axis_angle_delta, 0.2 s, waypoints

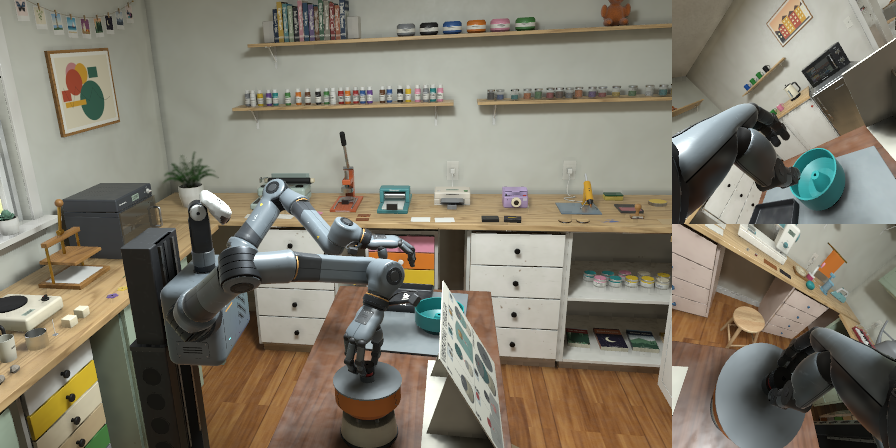R 551 -293 193, 0 1 -100, -56 -83 -1, 36, tips 17 20 124, 26 72 125, 6 73 125, -13 40 67. L 618 187 248, 45 8 -89, -87 -18 -46, 44, tips 17 -17 123, 26 -77 124, 6 -77 125, -15 -78 121. Base. Camera 688 -1488 943, -15 94 -31, 99 15 -5

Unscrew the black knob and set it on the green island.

right position: 0.0 0.0 0.0; gripper: 2.8; thumb: 0.0 0.1 0.0; index: -0.1 -0.6 0.0; middle: 0.0 -0.5 0.0; ring: 0.0 0.0 0.0
left gripper: 4.4; thumb: 0.0 0.0 0.0; index: 0.0 0.0 0.0; middle: 0.0 0.0 0.0; ring: 0.0 0.0 0.0
base: 0.0 0.0 0.0
